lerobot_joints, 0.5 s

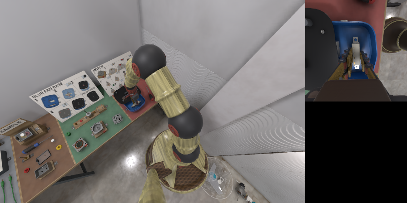R joints -19 22 28 100 -2 30 88, 529 169 865, 0 -1 -100, -93 -38 0, 21. Torso joints 230. Camera 39 172 1705, 47 -16 -87, -32 -95 0
{"j1.pos": -19.0, "j2.pos": 21.7, "j3.pos": 28.1, "j4.pos": 100.2, "j5.pos": -1.5, "j6.pos": 29.9, "j7.pos": 88.1, "grip.pos": 16, "t1.pos": 230.2}

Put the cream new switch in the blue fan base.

{"j1.pos": -18.7, "j2.pos": 22.0, "j3.pos": 28.2, "j4.pos": 100.2, "j5.pos": -0.1, "j6.pos": 29.5, "j7.pos": 86.6, "grip.pos": 27, "t1.pos": 230.0}
